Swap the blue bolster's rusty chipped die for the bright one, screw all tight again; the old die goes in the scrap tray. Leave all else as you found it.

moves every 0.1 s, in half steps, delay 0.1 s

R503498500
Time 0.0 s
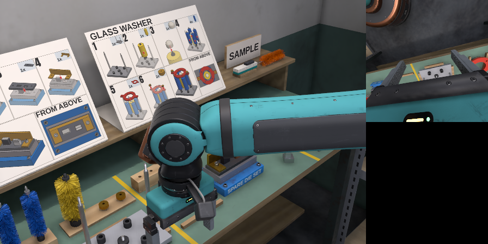C530 R496640377500600500422500437110

E509505
E532517
E564534
E598551
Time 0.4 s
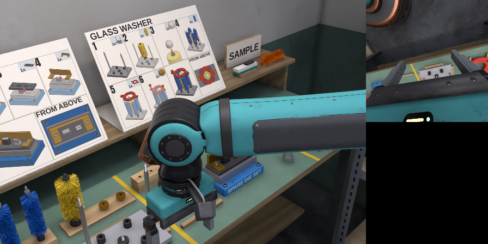C530 R496641377500600500422500437110

E625565
E641574
E643575
E632569
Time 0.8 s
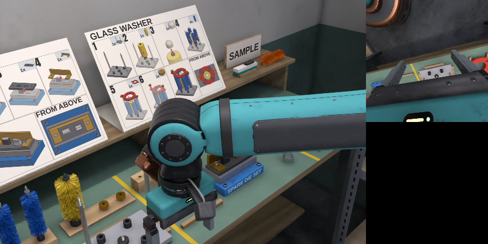C530 R496641377500600500422500437110

E607556
E572538
hold
hold
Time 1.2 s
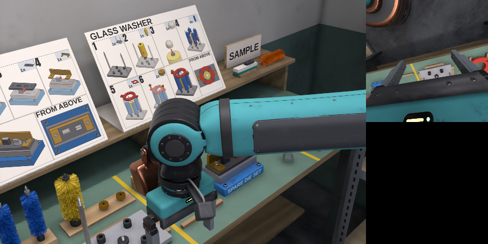C530 R496641377500600500422500437110

hold
hold
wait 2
R502496504500502500497
R504496527500510500500
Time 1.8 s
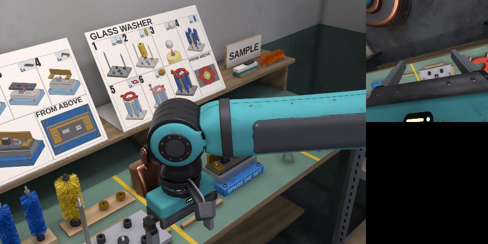C530 R496641377500600500422500437110

R506496553500518500492
R508498585500530500500
R510496603500536500495
R512496615502540501500
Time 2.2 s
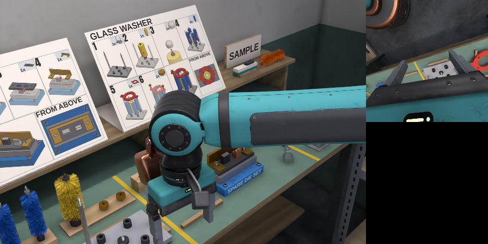C530 R497640386500600500416500446101

R512496619502542501494
R509496620502542501500
R509496620502542501495
R507498618502542501500
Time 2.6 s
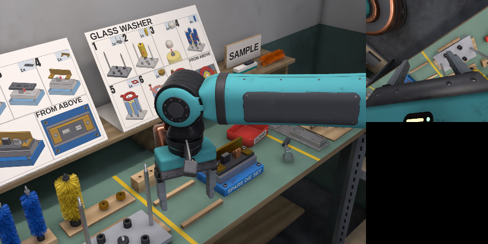C530 R498640407500600499405500470090

R504500618502542500494
R498502617502542500500
R496504618502542500494
R492506618502542498500
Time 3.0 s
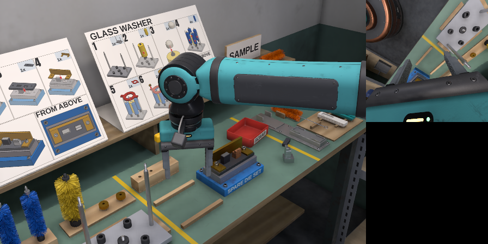C530 R499641429500600499400500496079

R488506616502542500495
R484508616500542500500
R481510615500542500494
R476512615502542500500
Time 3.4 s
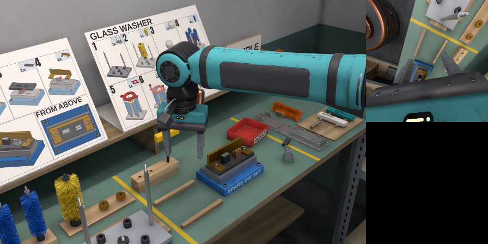C530 R496642451500600499403500524068

R473514613502542499495
R471516612502542499500
R471516611500540500494
R470516609501540502500
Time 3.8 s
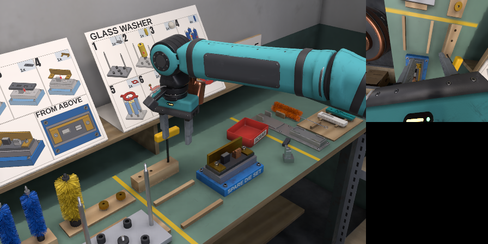C530 R491645472500600499413500549057

R471514605501538502500
R476512588503534500500
R482510565502524499500
R492504535500514500500
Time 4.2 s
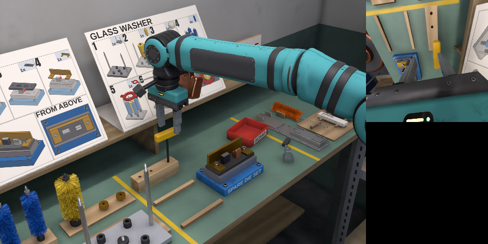C530 R485648492500600499427500569051

R499500516500506500497
hold
hold
R501498499
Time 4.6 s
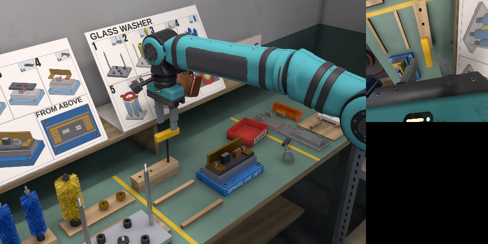C530 R484649497500600500432500573048

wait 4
R504494498
hold
hold
hold
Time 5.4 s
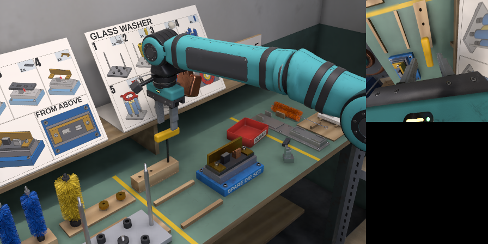C530 R484649497500600500432500573048

hold
R500520497500502503496
R499544499499504504492
R497558497496504504500
R499556499496504504500
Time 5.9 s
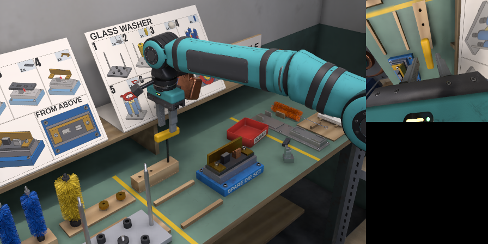C530 R484653496499600499433500574040

R500548497
R501538498
R503520500
hold
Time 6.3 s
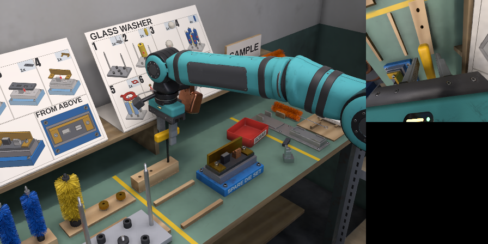C530 R483663496497600498434500575040

R503498500
R501496498500500500460
hold
hold
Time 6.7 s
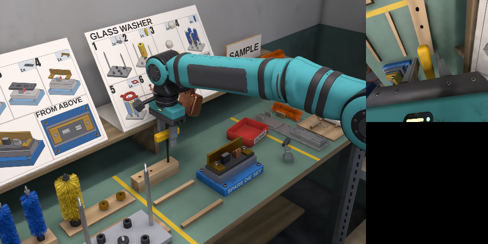C530 R483664496497600498434500575040

hold
hold
hold
R500470497503500497500
R497440495505500494500
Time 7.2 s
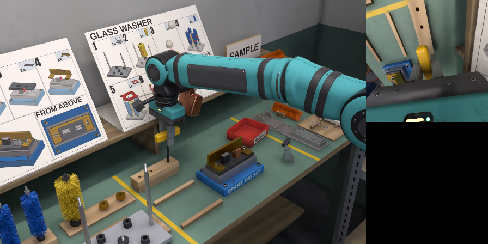C530 R483664496497600498434500575019

R500404494
R505388494503504497500
R528384490500522500500
R549396479500544500500
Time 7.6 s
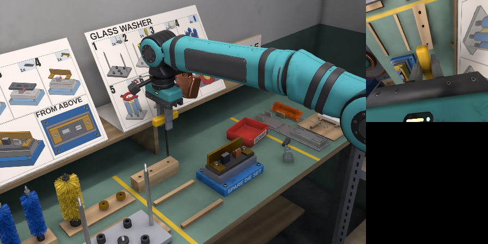C530 R483647495500600500436500576019

R579422468500570500500
R598450457500588500500
R611474453500598500500
R612484452500598500500
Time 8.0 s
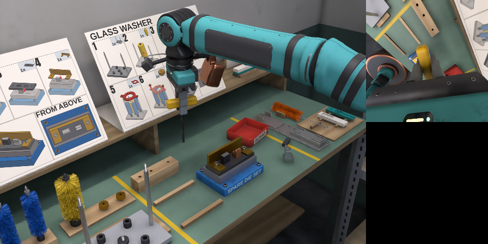C530 R495635490500600500469500595019

R604492457500586500500
R588498461498568500500
R559512473498540500500
R533522485
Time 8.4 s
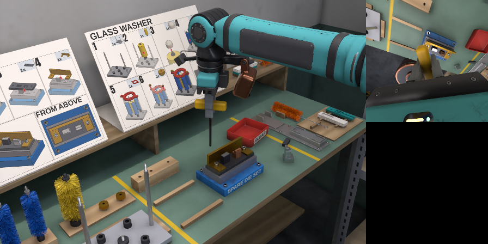C530 R514633482499600501525500597019

R513520496499504498500
R506510498
hold
hold
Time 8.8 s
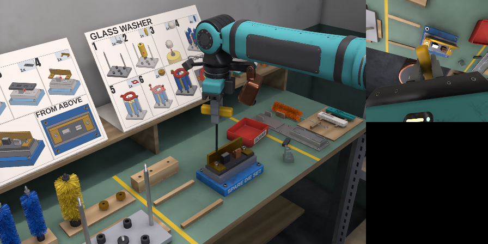C530 R518637481500600500532500595019

hold
R501512497
R501528497
R501538497
R502538499
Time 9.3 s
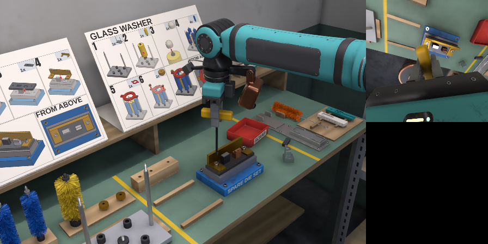C530 R518640480500600500532500595019

R502528499
R502520499
R501510497
R501506497
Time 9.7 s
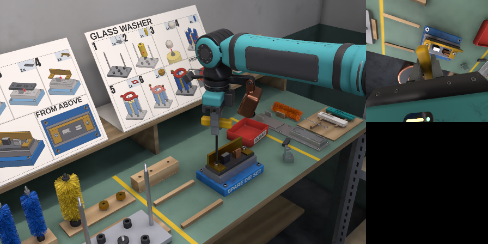C530 R518646480500600500532500595019

R502506499
R502508499
R502506499
hold
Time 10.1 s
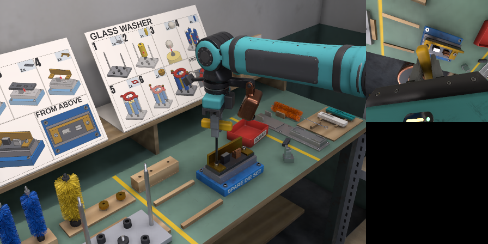C530 R518647480500600500532500595019

hold
R502498499500454500500
R502498499500408500500
R501498498500378500500
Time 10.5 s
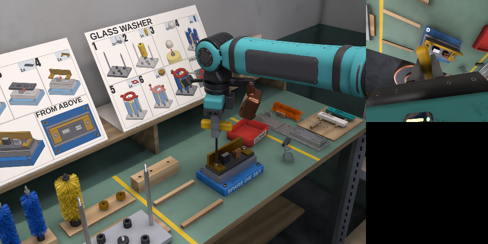C530 R518648480500600500525500597019

R502498498502374500500
R502498498502374500500
R503498499500374500500
R503498499500374500500
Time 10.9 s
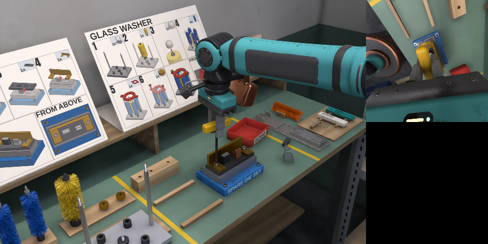C530 R518647480500600500448500586019

R501496499501372501500
R503496498501372502500
R502496499501372502500
R502496500500374502500
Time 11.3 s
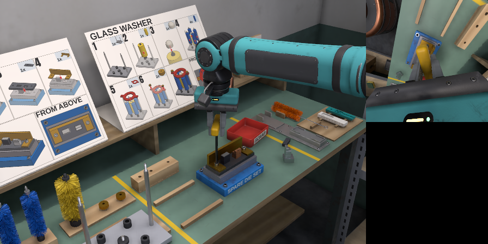C530 R518647480500600500401500510019

R502496500500374502500
R502496498502374502500
R501496498501374503500
R501496498502374501500
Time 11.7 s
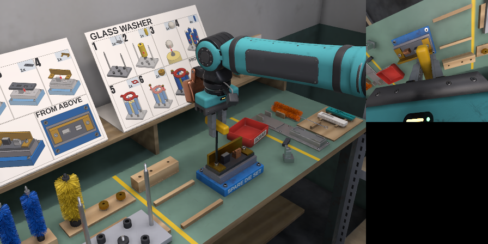C530 R519647480500600500425500434019

R500496500500374500500
R502496499499374503500
R502496499499374503500
R502496500500374502500
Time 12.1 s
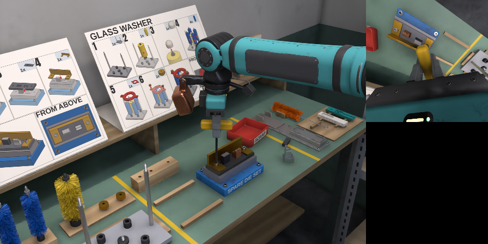C530 R519647480500600500496500400019

R500496500500374500500
R500496500500374500500
R501496498500374500500
R501496498500372500500
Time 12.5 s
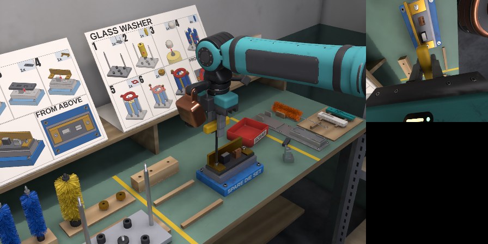C530 R518647480500600500570500429019

R500496497500372500500
R499496498500374500500
R501496498500382500500
R502490498500420500500
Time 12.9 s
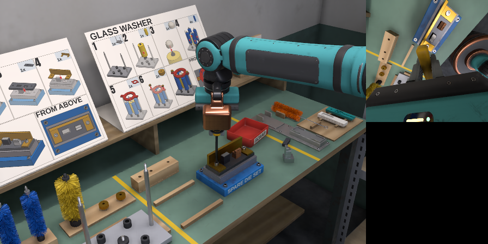C530 R518647480500600501600500503019

R502484498500472500500
R500482498500540500500
R501490498498590499500
R502496500498618500500
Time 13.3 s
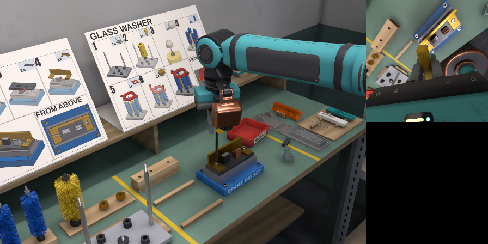C530 R518645480500600501599500511019

R502498500498626502500
R502498500500626502500
R501496497501626502500
R502496499500626500500
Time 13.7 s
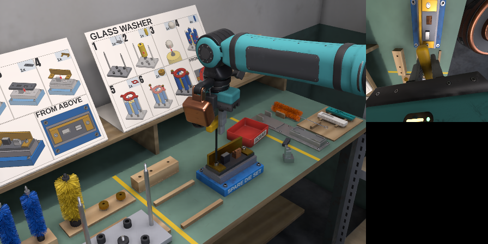C530 R518645480500600500577500436019

R503496497500628500500
R503498499500628500500
R503498499500628500500
R502498498500626500500
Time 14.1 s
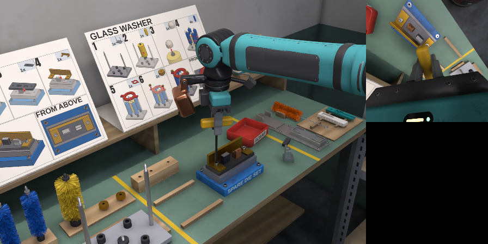C530 R518645480500600500505500400019

R502498498500626500500
R501496498500626500500
R502496499500628500500
R502496499500628500500
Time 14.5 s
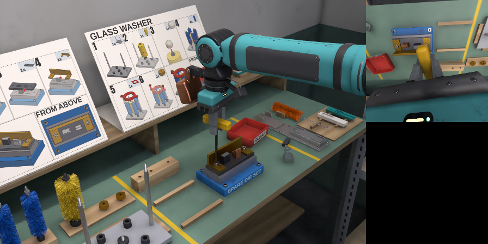C530 R518645480500600500430500428019

R501498498500626500500
R501498498500626500500
R501498498500626500500
R502496498500628500500
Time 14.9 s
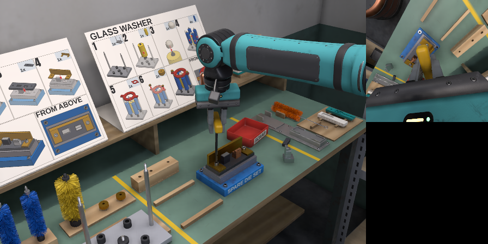C530 R518645480499600500400499492019

R502496498500628498500
R502498499499628498500
R500498500500626500500
R500500500500626500500
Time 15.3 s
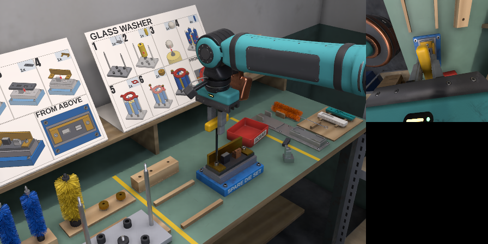C530 R518645480500600500434500575019

R501498498500626500500
R501500498498628499500
R502500498498620500500
R502506500500578500500
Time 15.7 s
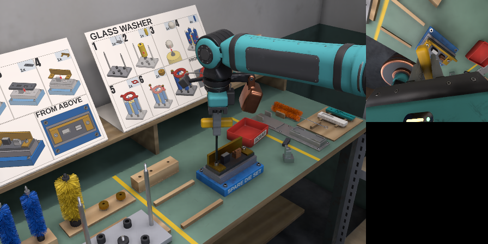C530 R518646480500600500510500599019

R502510500500530500500
hold
hold
hold
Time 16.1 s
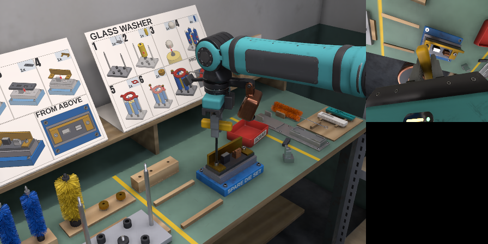C530 R518647480500600500533500594019

R502498499500454500500
R502498499500410500500
R501498498500380500500
R502498498500374500500
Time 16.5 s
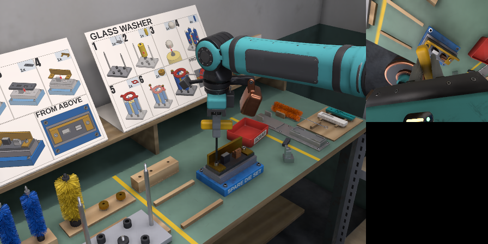C530 R518647480500600500498500600019

R502498498502372500500
R503498499500374500500
R503498499500374500500
R501498499500374500500
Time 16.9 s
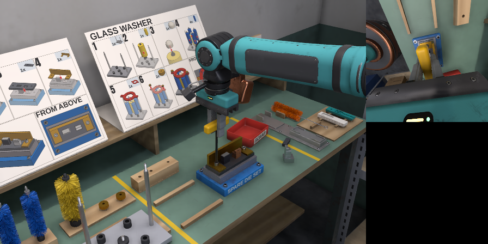C530 R518647480500600500425500566019

R503496498501374502500
R504496498501374502500
R502496500500374502500
R502496500500372500500
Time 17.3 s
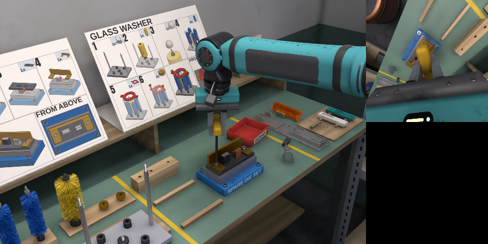C530 R518647480500600500400500491019

R502496498500372500500
R503496499501374503500
R501496498500374503500
R501496499500374500500
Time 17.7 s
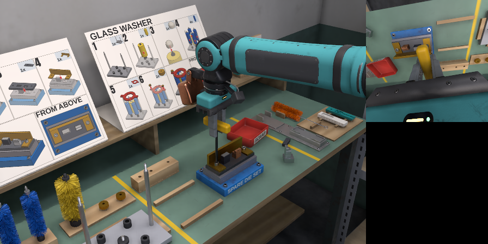C530 R519647480500600500439500421019

R500496500500374500500
R502496499498374501500
R502496500498374502500
R502496498500372502500
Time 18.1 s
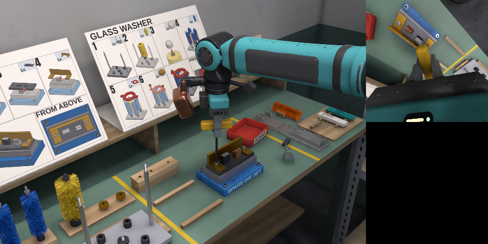C530 R518647480500600500506500400019

R501496498500372500500
R501496498500374500500
R500496500498374499500
R502496499500374500500
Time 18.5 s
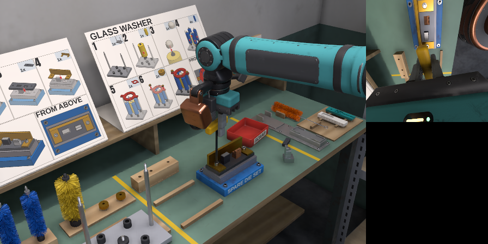C530 R518647480500600501583500445019

R501496497500374500500
R501496498500382500500
R500490498498420500500
R500482498498472500500
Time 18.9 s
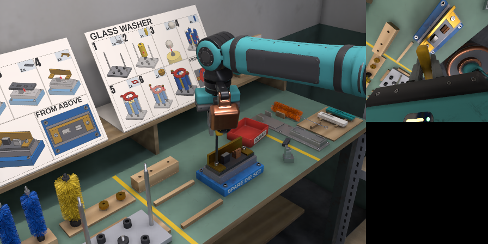C530 R518647480500600501598500520019

R500482498500540500500
R502490499500590500500
R502498498500618500500
R502498500500626500500
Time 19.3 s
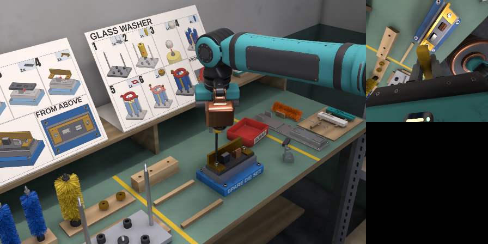C530 R518645480500600500600500491019

R502498500500626502500
R502496499501626502500
R503496498498626501500
R503496497500628500500
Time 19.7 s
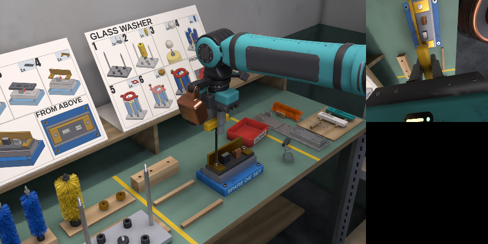C530 R518645480500600500562500421019

R501498498500628500500
R501498498502628501500
R502498498500626502500
R502496498500626500500
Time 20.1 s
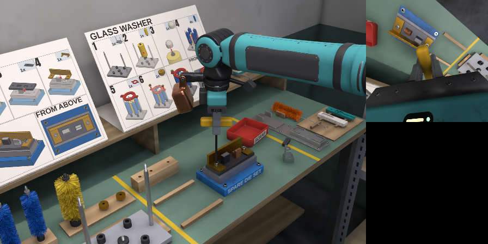C530 R518645480500600500483500401019

R502496499500626500500
R502498499500628500500
R502498499500628500500
R501498498500628500500
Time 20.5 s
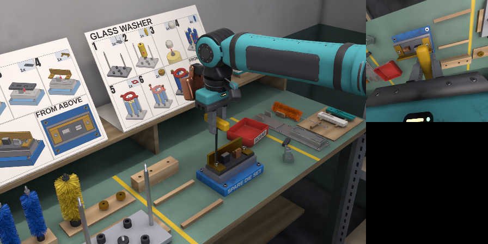C530 R518645480500600500423500437019

R501496498500626500500
R501496498500626500500
R502496498500626500500
R502498498500628500500
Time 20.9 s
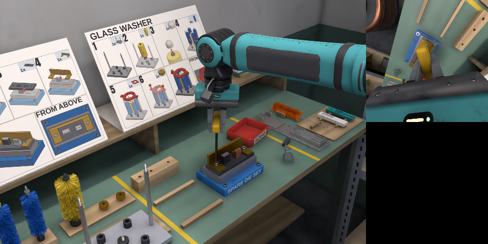C530 R518645480499600500403499524019

R502498499500628500500
R502498499499628498500
R500498500499626499500
R500500500500626500500
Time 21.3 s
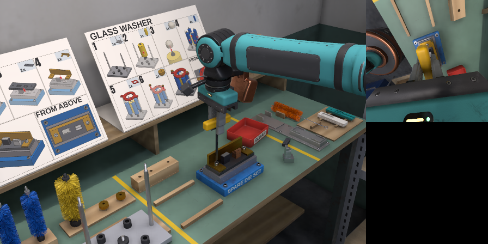C530 R518645480500600500452500588019

R501500498500626500500
R502500498500620500500
R502504500498578500500
R502510500498532500500
